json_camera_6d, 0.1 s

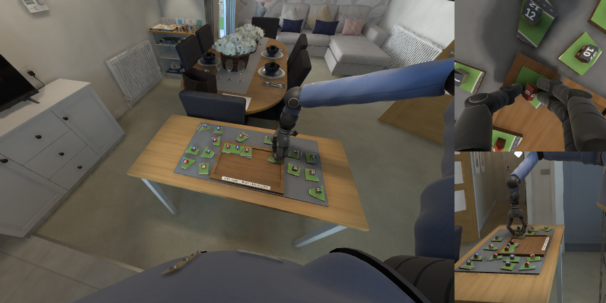R 293 12 902, 2 65 76, 18 74 -65, 28, tips 0 -27 176, 15 22 177, -15 25 178. Base. Camera 760, 0 -64 -77
{"arm": {"position": [0.293, 0.012, 0.902], "rotation": [0.984, -0.149, 0.099, 0.177, 0.743, -0.646], "gripper": 0.028, "thumb": [0.000, -0.027, 0.176], "index": [0.015, 0.022, 0.177], "middle": [-0.015, 0.025, 0.178]}, "base": [0.000, 0.000, 0.000]}

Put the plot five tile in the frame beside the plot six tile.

{"arm": {"position": [0.285, 0.004, 0.892], "rotation": [0.985, -0.142, 0.094, 0.169, 0.744, -0.647], "gripper": 0.033, "thumb": [0.000, -0.029, 0.176], "index": [0.015, 0.027, 0.178], "middle": [-0.015, 0.027, 0.178]}, "base": [0.000, 0.000, 0.000]}
